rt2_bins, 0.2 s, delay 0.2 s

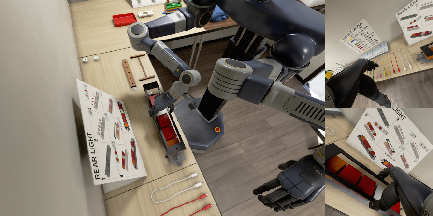R 444 2 85, 0 0 -100, 96 -29 0, 76, tips 15 3 125, 24 94 125, 6 94 126, -11 42 56, -22 42 51. L 401 439 298, 0 0 -100, -100 0 0, 96, tips 15 12 123, 21 -106 124, 4 -106 125, -13 -107 122, -28 -104 102. Base. Camera 693 272 792, -33 -36 -87, -79 61 4

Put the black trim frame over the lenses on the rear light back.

0 128 130 127 128 128 128 93 128 128 128 128 128 128 128 128 128 128 128 128 128 128 128 128 128 128 128 128 128 0 128 128 128 128 128 128 128 128 128 128 128 128 128 128 128 128 128 128
